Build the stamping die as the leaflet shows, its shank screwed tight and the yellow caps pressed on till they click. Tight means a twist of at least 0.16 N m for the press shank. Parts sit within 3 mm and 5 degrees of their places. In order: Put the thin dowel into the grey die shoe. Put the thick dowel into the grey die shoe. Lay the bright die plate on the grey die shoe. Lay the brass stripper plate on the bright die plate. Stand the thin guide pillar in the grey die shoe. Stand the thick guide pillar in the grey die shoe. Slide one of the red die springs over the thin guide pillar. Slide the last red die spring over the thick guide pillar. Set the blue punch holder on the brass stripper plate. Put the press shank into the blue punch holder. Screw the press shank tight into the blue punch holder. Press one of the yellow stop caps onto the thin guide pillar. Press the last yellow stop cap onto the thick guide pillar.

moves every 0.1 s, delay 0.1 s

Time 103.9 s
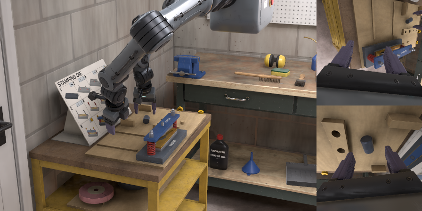C520 R485697779502593537400500506070e519580791 L462668671498580560550449570070e497564582

L490498497499484492500
L486501497500485493500
L481504495500486493500e495501504
L480507495500488494500e493502506
L484509495499491496500
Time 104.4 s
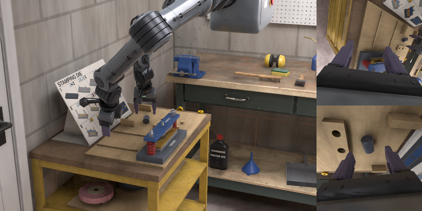C520 R485697779502593537400499506070e519580791 L455669669493581558523445580070e496564583

L492509497499495498500
L497504499500498499500
hold
hold
hold
R501504500501499500476
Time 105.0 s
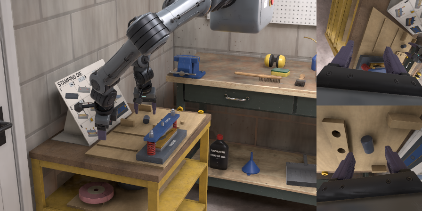C520 R485697779502593537400499506070e519580791 L451672668491582557513444582070e495566584

R501509499501498499500
R502514499
R500517500
R500517500e506515494
R500515499e508516496
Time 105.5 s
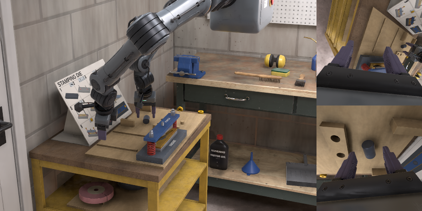C520 R485703779502593538400500504054e519584787 L451672668491582557513444582070e495566584

R500512501
R500508500
hold
R500501500
hold
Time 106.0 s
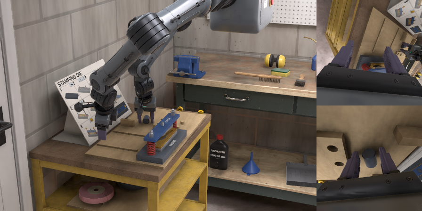C520 R485708779502593538400500504046e522589785 L451671668491582557513444582070e495566584

hold
R500500500500500500460
R500500500500500500460
R500500500500500500460
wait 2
R500500500500500500465
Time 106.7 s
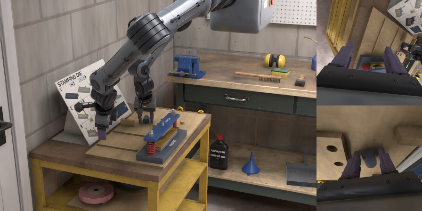C520 R485708779502593538400500504035e522589785 L451672668491582557513444582070e495566584

hold
hold
R500499500
R500494500
R500488500
R499483501
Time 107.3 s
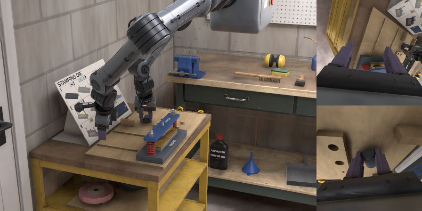C520 R485707779502593538400500504030e522589786 L451672668491582557513444582070e495566584

R500480499499500501500
R502481492495503503500
R504483485491505505500
R506484479488507507500
R508484475487508508500
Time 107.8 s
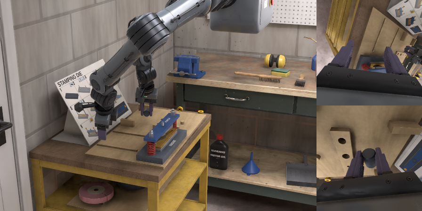C520 R486698776499595531400496508030e522582796 L451672668491582557513444582070e495566584

R506485475486508509500
R505488477485508509500
R505490479485508508500
R506490477485508508500
R506489476486508509500
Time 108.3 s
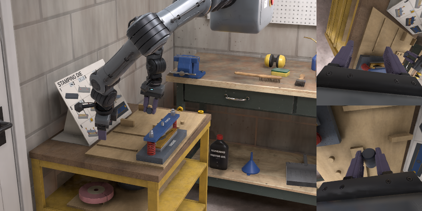C520 R490690761485599503405484528030e530579812 L451672668491582557513444582070e495566584

R506488476486508509500
R506489476485508509500
R506489475485508509500
R506488475485508509500
R506488475486507509500
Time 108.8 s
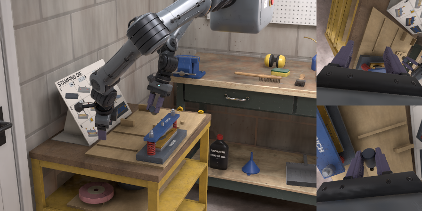C520 R493684748467592481414480547030e542581823 L451672668491582557513444582070e495566584

R506488476486507509500
R506487476485508509500
R506487477485508509500
R506487477485508509500
R506487476485508509500
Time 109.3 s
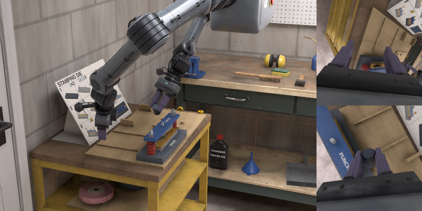C520 R497677735449578463426482565030e554587827 L451672668491582557513444582070e495566584

R506487477486508509500
R506488478486508510500
R506490479485508510500
R505492480485508509500
R505494482486508509500
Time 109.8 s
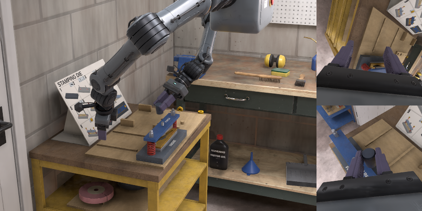C520 R500670723431556454440491579030e563598824 L451672668491582557513444582070e495566584

R506498479488507508500 L500500500
R508504477491505506500
R506508481493504504500
R504509489496503503500
R502506496498501502500
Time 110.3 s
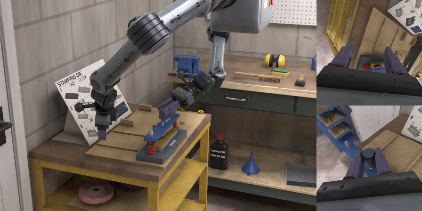C520 R503672713421539453449500586030e569611813 L451672668491582557513445582070e495566584

hold
hold
hold
R500500500
R499502500
R499504500501500500500
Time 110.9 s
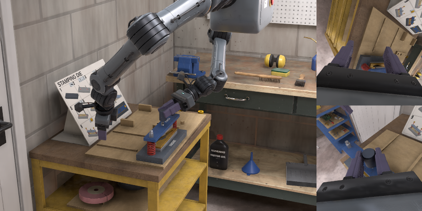C520 R503673712420538453449500586030e570613811 L451672668491582557513444582070e495566584

R499504500
R500504500
R500505500
R500505500
R500505500
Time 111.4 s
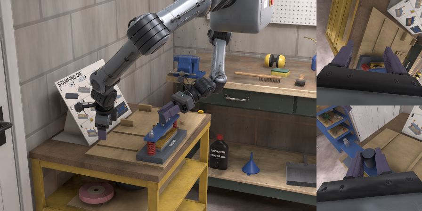C520 R503675712420538453449499586030e570614810 L451672668491582557513444582070e495566584

R500504500
R500504500
R500504500
R500504500500500500500
hold
